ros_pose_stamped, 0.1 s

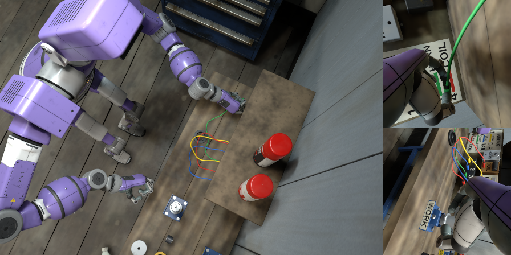R 387 -268 99, 65 -36 -67, 41 91 -8, 13, tips 18 27 107, 17 67 108, 6 44 74, -10 40 66. L 563 266 62, 46 74 -49, -83 55 5, 1, tips 17 -35 106, 23 -57 109, 6 -45 61, -10 -43 55. Base. Camera 538 -286 1320, -9 26 -96, 90 43 3
right_pose: {position: {x: 0.3874, y: -0.2677, z: 0.0986}, orientation: {x: 0.177, y: 0.896, z: -0.124, w: 0.388}}
right_gripper: {position: 0.0129}
right_thumb: {thumb_x: 0.0176, thumb_y: 0.0273, thumb_z: 0.1068}
right_index: {index_x: 0.0174, index_y: 0.0667, index_z: 0.1076}
right_middle: {middle_x: 0.0060, middle_y: 0.0436, middle_z: 0.0743}
right_ring: {ring_x: -0.0099, ring_y: 0.0405, ring_z: 0.0657}
left_pose: {position: {x: 0.5627, y: 0.2655, z: 0.0617}, orientation: {x: -0.398, y: 0.766, z: 0.258, w: 0.433}}
left_gripper: {position: 0.0006}
left_thumb: {thumb_x: 0.0171, thumb_y: -0.0354, thumb_z: 0.1061}
left_index: {index_x: 0.0231, index_y: -0.0567, index_z: 0.1085}
left_middle: {middle_x: 0.0065, middle_y: -0.0454, middle_z: 0.0614}
left_ring: {ring_x: -0.0100, ring_y: -0.0434, ring_z: 0.0546}
base: {forward: 0.0000, left: 0.0000, turn_left: 0.000}

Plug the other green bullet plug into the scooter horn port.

right_pose: {position: {x: 0.3873, y: -0.2677, z: 0.0982}, orientation: {x: 0.177, y: 0.896, z: -0.124, w: 0.388}}
right_gripper: {position: 0.0131}
right_thumb: {thumb_x: 0.0176, thumb_y: 0.0269, thumb_z: 0.1071}
right_index: {index_x: 0.0169, index_y: 0.0674, index_z: 0.1083}
right_middle: {middle_x: 0.0057, middle_y: 0.0437, middle_z: 0.0739}
right_ring: {ring_x: -0.0098, ring_y: 0.0405, ring_z: 0.0658}
left_pose: {position: {x: 0.5653, y: 0.2435, z: 0.0759}, orientation: {x: -0.332, y: 0.794, z: 0.239, w: 0.450}}
left_gripper: {position: 0.0003}
left_thumb: {thumb_x: 0.0191, thumb_y: -0.0484, thumb_z: 0.0981}
left_index: {index_x: 0.0211, index_y: -0.0437, index_z: 0.0995}
left_middle: {middle_x: 0.0065, middle_y: -0.0454, middle_z: 0.0624}
left_ring: {ring_x: -0.0100, ring_y: -0.0440, ring_z: 0.0553}
base: {forward: 0.0002, left: -0.0001, turn_left: 0.000}
